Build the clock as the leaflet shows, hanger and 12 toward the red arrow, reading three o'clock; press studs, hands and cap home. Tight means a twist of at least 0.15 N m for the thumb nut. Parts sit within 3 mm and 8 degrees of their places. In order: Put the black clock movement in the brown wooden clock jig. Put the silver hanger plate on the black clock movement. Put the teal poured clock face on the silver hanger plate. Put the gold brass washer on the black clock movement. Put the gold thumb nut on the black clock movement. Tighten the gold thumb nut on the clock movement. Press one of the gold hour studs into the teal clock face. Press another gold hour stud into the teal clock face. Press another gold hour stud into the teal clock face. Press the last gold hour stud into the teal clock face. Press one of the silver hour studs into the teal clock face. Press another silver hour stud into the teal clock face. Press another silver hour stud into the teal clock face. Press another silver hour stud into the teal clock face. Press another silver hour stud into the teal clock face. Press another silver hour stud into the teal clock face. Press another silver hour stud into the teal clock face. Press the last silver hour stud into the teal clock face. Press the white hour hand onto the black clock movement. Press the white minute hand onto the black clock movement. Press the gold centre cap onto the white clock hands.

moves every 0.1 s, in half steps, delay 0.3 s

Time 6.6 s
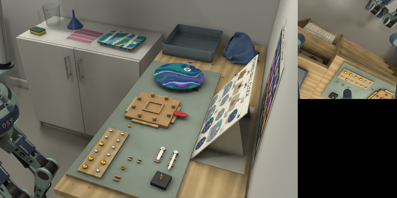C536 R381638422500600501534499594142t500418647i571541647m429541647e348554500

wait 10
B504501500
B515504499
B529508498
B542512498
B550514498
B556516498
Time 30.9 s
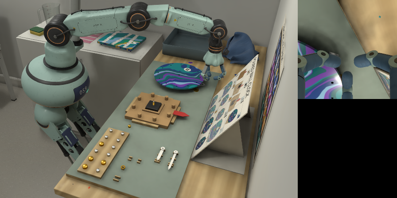C536 R576698566499600500516500401024t500480632i518510633m483510633e491624574

R490528504
R480520509
R471510513
R465504513
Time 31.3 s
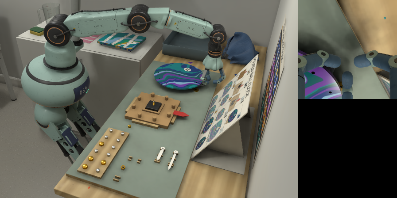C536 R576704566499600500516500401024t500480632i518510633m483510633e491625574

R462500513
R462500513
R469500512
R475500509
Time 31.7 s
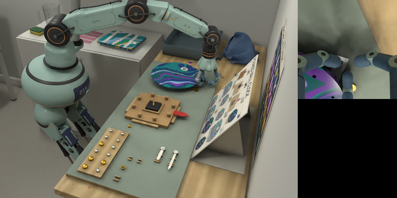C536 R569706569500600500516500401024t500480632i518510633m483510633e489616574

R479500507
R486498506500500500500
R499492501m499499500
R506486497
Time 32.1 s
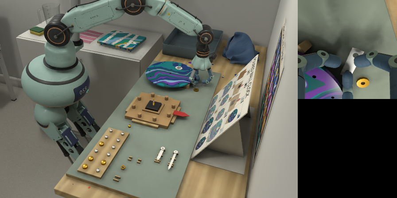C536 R562706571500600500516500401024t500480632i518510633m483510633e484605575

R507478496
R506474497t500494500i505503500m495503500
R508480494500492500500
R513488487500482500500m496503500
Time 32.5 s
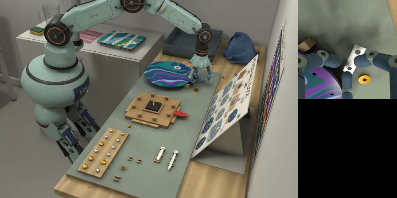C536 R563703571500600500516500401024t500480632i518510633m482509633e484604575

R515492484500478500500
R514494486499478499500
R508496491500486500500
hold
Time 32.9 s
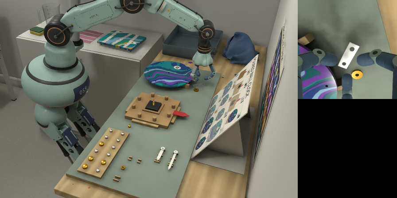C536 R565699569500600500524500403035t500474633i522513633m478512633e484604575

hold
hold
R499508501
R497518500499502499500
R497526500
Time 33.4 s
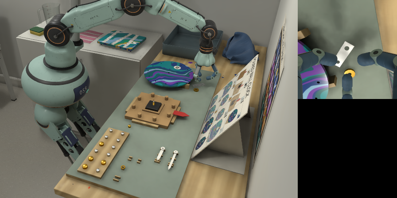C536 R566699568500600500532500405036t500474632i523513633m478513633e485606574

R497530500500502500500
R500530500
R500528500
R500520500
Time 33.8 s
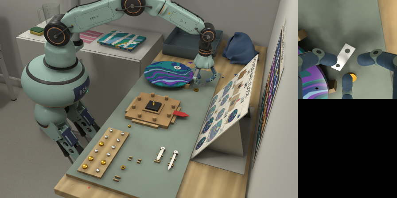C536 R566704568500600500531500405036t500474632i523513633m478513633e486608574

R500514500
hold
hold
Rt500506500i496498500m504498500
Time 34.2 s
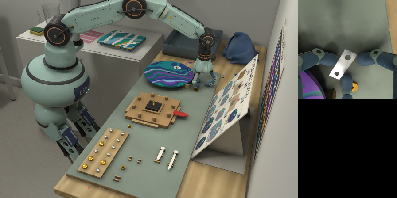C536 R566708568500600500531500405036t500474632i522513633m478513632e487610574

hold
Ri496498500m504498500
Rt500499500i496497500m502499500
Ri496497500m499500500
Ri496497500
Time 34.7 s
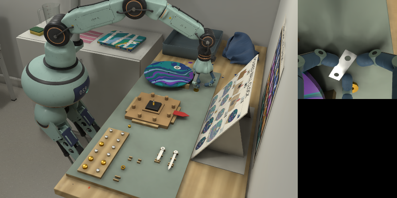C536 R566708568500600500531500405030t500478632i520512633m480512632e487610574

Rt500501499i499499499m502499499
Rt500503499m503498499
Ri500499499m504498499
Rm502498499
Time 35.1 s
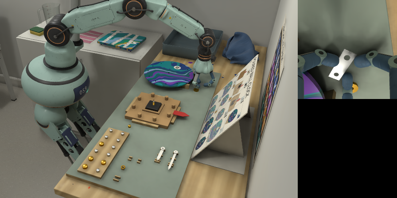C536 R566708568500600500531500405027t500477632i517510633m481511632e487610574

Ri499498499
Rm500498500
hold
hold
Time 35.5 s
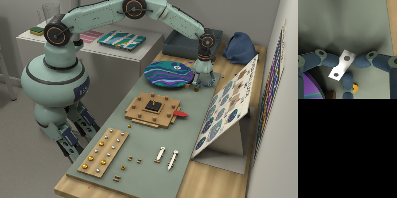C536 R566708568500600500531500405025t500477632i516511632m483511632e487610574

hold
R500500500i500497499m500497499
hold
R500498500
R501498499
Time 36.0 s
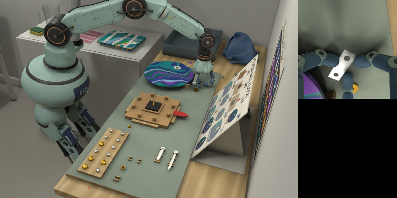C536 R566708568500600500531500405025t500477632i516511632m483511632e487610574

R504498499
R504498499
R504496499
R504490499
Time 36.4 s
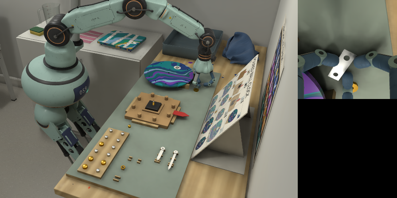C536 R566708568500600500531500405025t500477633i516510632m483510632e487611574

R501484499
R500472500
R497462500500496500500
R497456497500480500500
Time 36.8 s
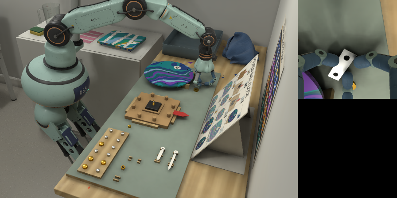C536 R567706567500600500531500405025t500477633i516510632m483510632e486610574

R494454494500460500500
R484454485500448500500
R471458475500442500500
R458466462499440501500
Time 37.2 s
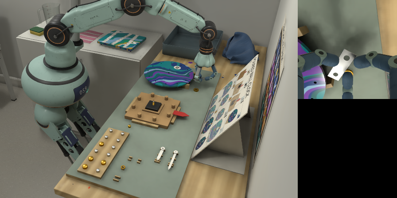C536 R566698567500600500541500409025t500477633i516510632m483510632e485607574

R450478454499440501500
R445490450499440501500
R441496446499438501500
R440498444499438501500
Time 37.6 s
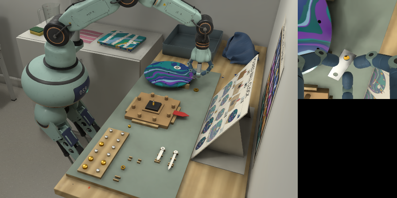C536 R559690561500600500576500435025t500477633i516510632m483510632e480597571

R441500446500440500500
R441500446500440500500
R441500446499440501500
R441500446499440501500
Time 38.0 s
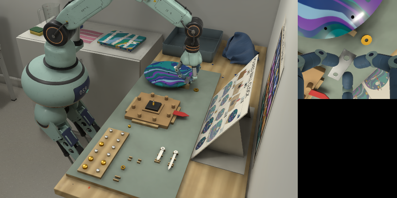C536 R545689548501600500598499481025t500477633i516510632m483510632e470585565

R441500446499440501500
R443500447499440501500
R444500449499440501500
R448500450499438501500
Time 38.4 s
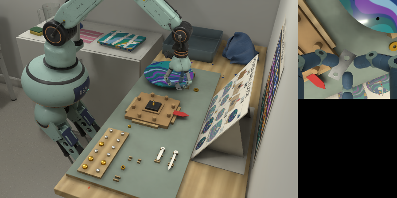C536 R533689537501600500598499521025t500477633i516510632m483510632e464580561

R450500454499438501500
R456500460499438501500
R461500465499440501500
R467500468499442501500
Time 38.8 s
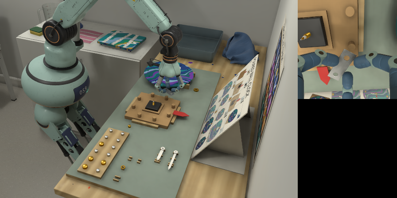C536 R520689525501600500575499567025t500477633i516510632m483510632e457575556

R470500471499448501500
R474500475497468500500
R479500482
R487500490
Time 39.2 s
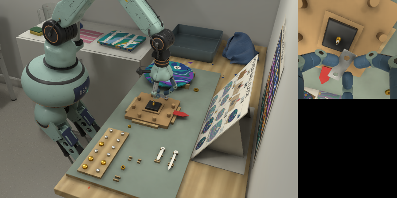C536 R512689518500600500540500592025t500477633i516510632m483510632e453573553

hold
hold
hold
R500502503500498500500
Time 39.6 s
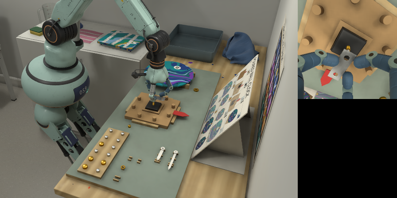C536 R509689515500600499536500593025t500477633i516510632m483510632e452573553

R500506506500494500500
R500512506
R501516501
R500518500
R500518500
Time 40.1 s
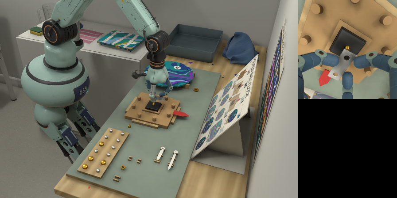C536 R509691516500600499533500594025t500477633i516510632m483510632e452573553

R500520500
R500520500
R500520500
R500518500
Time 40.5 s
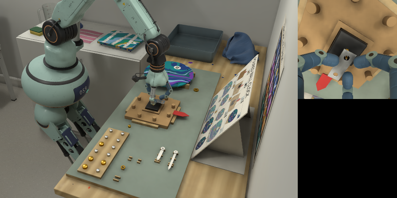C536 R509695516500600499533500594025t500477633i516510632m483510632e454575552

R500514500
R500510500
R500506500
hold
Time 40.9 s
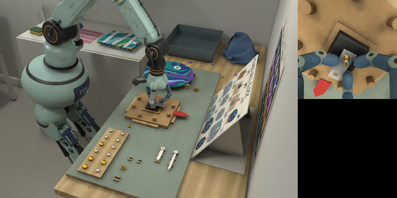C536 R509699516500600499533500594025t500477633i516510632m483510632e456577551

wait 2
Rt500502499i500499500m500499500
Rt500500501i499500500m501500500
Rt500498500i502501500m498501500
Rt500496500i503502500m497502500
Rt500497499i505502500m496502500
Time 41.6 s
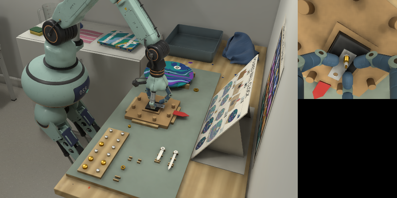C536 R509699516500600499533500594025t500477633i516510632m483510632e456577551

Rt500499499
Rm498501501
Rt500501500
hold
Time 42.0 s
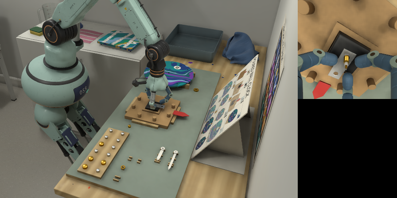C536 R509699516500600499533500594032t500474633i519512632m480512632e456577551

hold
R499490499t500506500i496498501m504497500
R493482493500502500500
R478486479500510500500i496498500m504497500
R463496461500516500500t500504500i496497500m504497500
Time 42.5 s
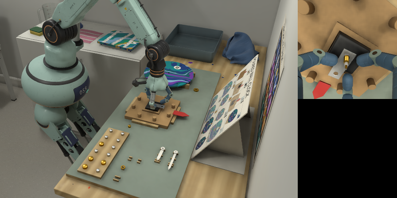C536 R509699516500600499533500594032t500476633i521512632m479512633e456576551

R448500444500520500500
R437500436500522500500t500499499i498499499m502499499
R431500433500522500500t500504497i492496495m508496495
R432500432501520501500t500502499i497498498m504498498
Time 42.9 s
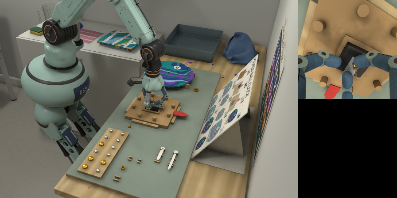C536 R504697510500600499541500591021t500481633i516510633m484509633e453575549

R441502440501520501500t500507497i492495495m508495495
R450502448500520500500t500498501i502501502m497502502
R463500461499514501500t500499502i504502503m496502503
R473500474499510501500i505503504m495503504
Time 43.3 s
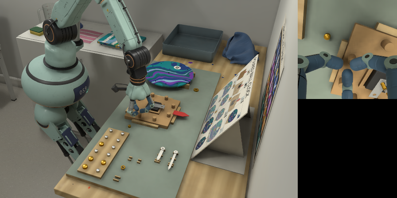C536 R489697496500600500555499583011t500484631i511507630m489506630e447574543

R486502486
hold
hold
hold
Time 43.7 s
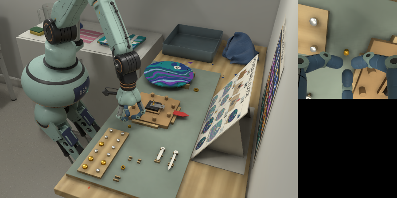C536 R482697488500600500564500577016t500484633i514508632m487508632e444574539

R501508501
R503516500
R503526500
R501532501
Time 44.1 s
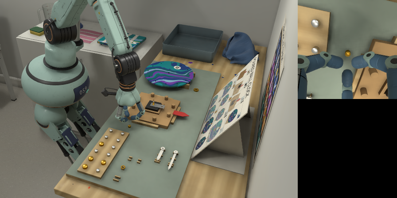C536 R481697488500600500564500577016t500484633i514508633m486508633e444575539

R500532500
R500528500
R500524500
R500516500
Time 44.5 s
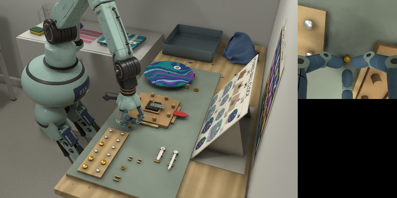C536 R482704488500600500564500577016t500484633i514508633m486508633e446578536

hold
hold
Rt500506500i496497500m505498500
hold
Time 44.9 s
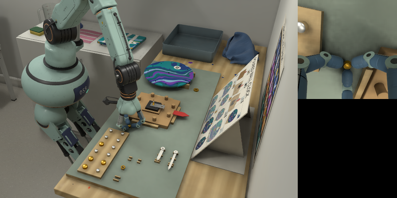C536 R482708488500600500564500577016t500484633i514508633m486508633e448580535

Ri495497500m505497500
Ri495498500m502498500
Rt500501499i497499498m503498498
Rt500502498i497499497m503498497
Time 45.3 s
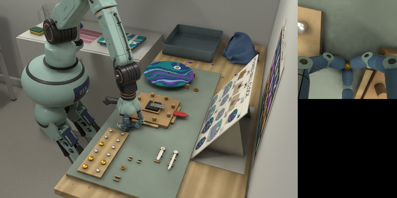C536 R482708488500600500564500577008t500489633i511506633m490507633e448580534

R500502500
Ri498499498
hold
hold
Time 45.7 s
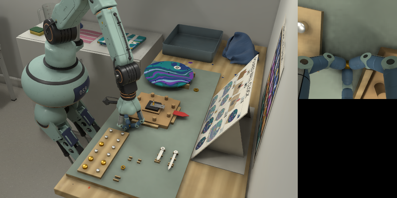C536 R482708488500600500564500577007t500489633i510506632m490506633e448580534

hold
R500498500
hold
R500496500
R500492500
R500486500
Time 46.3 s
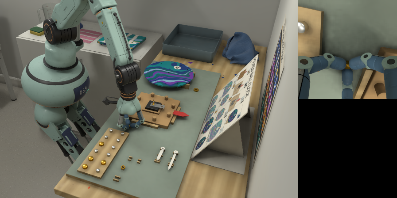C536 R482708488500600500564500577007t500489632i510506633m490506633e448580535

R503484494
R510484487
R519490474
R528498463
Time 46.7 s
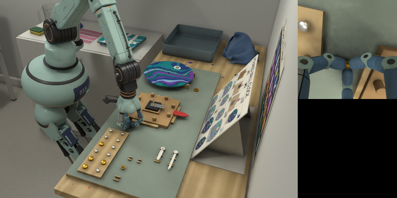C536 R482705488500600500564500577007t500489632i510506633m490506633e447579535

R532500456
R532502453
R529504459
R525504466
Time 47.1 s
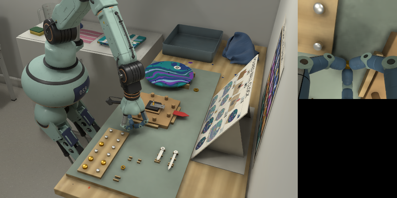C536 R488704480500600500564500577007t500489632i510506633m490506633e449583532

R519506474
R512510481i498498498m503499498
R506516491
R501516499
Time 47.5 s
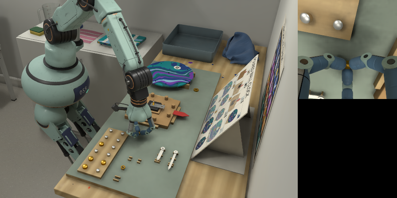C536 R493704473500600500564500577007t500489632i510506633m490506633e451588528

R500510500
hold
hold
hold
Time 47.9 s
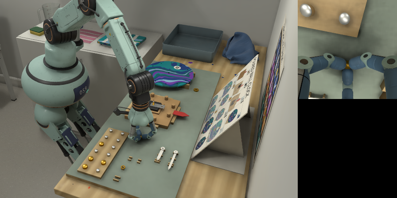C536 R494707471500600500564500577007t500489632i511505632m490506633e452591526

Rt500501499i499499499m501499499
Rt500499500i499500500m501500500
Rt500498500i502501500m498501500
Rt500496500i504502500m496502500
hold
Rt500497500i502501500
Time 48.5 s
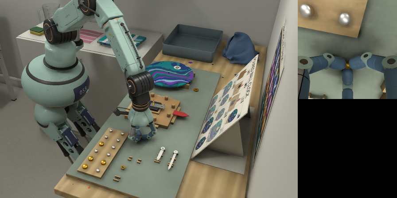C536 R494708471500600500564500577008t500488633i511506633m490506633e452591526

hold
Ri500501500
hold
hold
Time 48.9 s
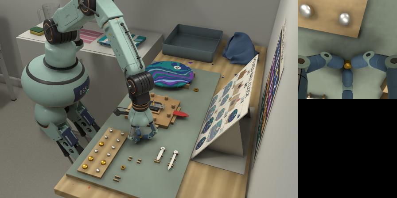C536 R494708471500600500564500577016t500484633i514508632m486508633e452591526

R500488500
R500472500
R500456500
R500444500
R500438500
R500436500
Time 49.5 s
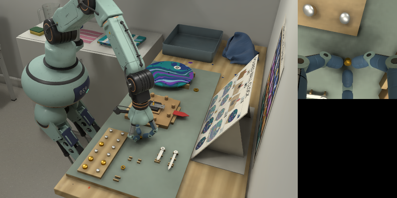C536 R494704471500600500564500577017t500484633i514508632m486508633e451589528

R500446500
R500458500
R500478500
R500494500
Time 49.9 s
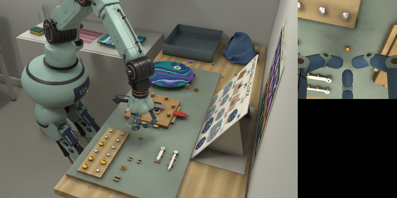C536 R494690471500600500564500577017t500484633i514508632m486508633e448583531

R500500500
hold
Rm499500500
Rt500492506i507504506m493504506
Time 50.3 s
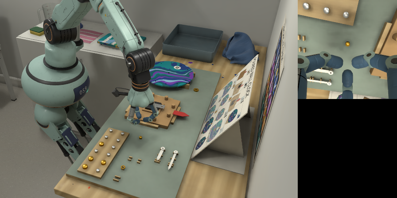C536 R494686471500600500564500577017t500484633i514508632m486508633e447582532

Rt500476513i524514515m476514515
Rt500455516i543525516m457525516
Rt500448509i544526509m455526509
Rt500461502i536521500m464521500
Rt500476497m480511496
hold
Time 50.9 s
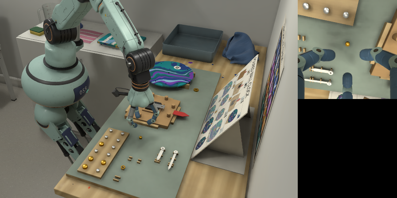C536 R494686471500600500564500577083t500452648i543525649m457525650e447582532

hold
hold
B499499500
B494495500
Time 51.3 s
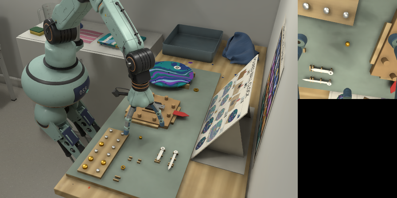C536 R494686471500600500564500577142t500420647i570540647m430540647e447582532

B484487500
B474479500
B468474501
B467473501
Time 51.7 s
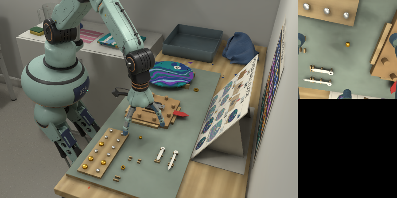C536 R492686471500600500564500577142t500418647i570541647m429541646e444582531

B471476500
B479483500
B489491500
hold
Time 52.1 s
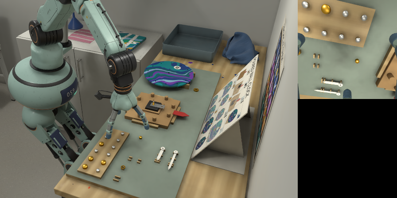C536 R477686466500600500563500577142t500418647i570541647m429541646e431582527

hold
hold
hold
hold
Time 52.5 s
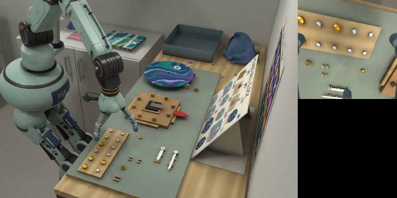C536 R470686463500600500563500577142t500418647i570541647m429541646e424582524

hold
hold
R500486500t500508500i493496500m508496500
R501470499t500513500i490494500m511494500
